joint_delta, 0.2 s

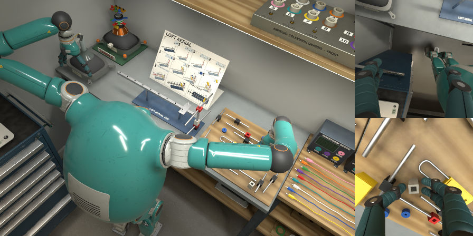R joints 67 93 -78 87 101 -64 -114, 425 -532 40, 0 0 -100, -52 85 0, 31, tips 0 -25 146, 12 23 147, -12 23 147. L joints 93 130 -51 135 -50 100 -55, 215 377 334, 0 0 -100, 0 -100 0, 126, tips 0 75 145, 12 -74 147, -12 -74 147. Torso joints 466. Base. Camera -432 -409 1186, 57 24 -78, 46 -89 6

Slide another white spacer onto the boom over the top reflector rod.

R500500500500500500500490t500505500i500494500m500495500 B500500500
